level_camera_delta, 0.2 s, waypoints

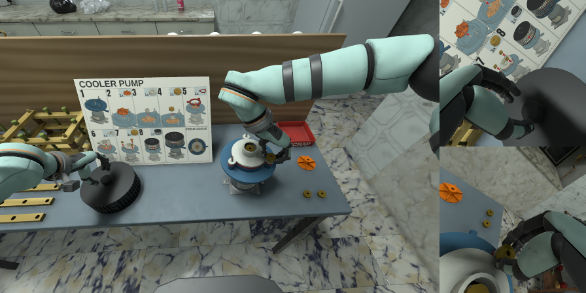R 137 372 286, -1 100 0, 94 0 -35, 16, tips 14 25 104, 21 54 105, 6 54 105. L -344 448 275, 0 100 0, -13 0 -99, 36, tips 13 -15 104, 20 -63 105, 5 -63 105. Base. Head -2 41. Camera 550, 1 76 65, 100 -1 0

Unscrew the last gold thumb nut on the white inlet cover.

R501500499501398500486t497517494i498493498m499493497 L501499500500500501501t500500500i500499500m499501500 B500501500
